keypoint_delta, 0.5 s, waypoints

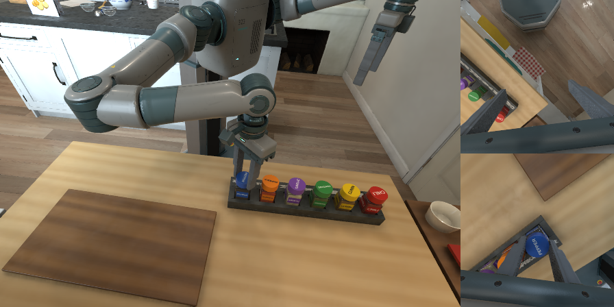R 65 491 426, 0 100 0, -62 0 78, 46. L 423 274 668, 0 100 0, 65 0 76, 128. Base. Camera 593, 4 68 73, 100 -5 0

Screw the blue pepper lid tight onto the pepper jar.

R500500500476500499525500503 L500500500500500500500500500 B500500500
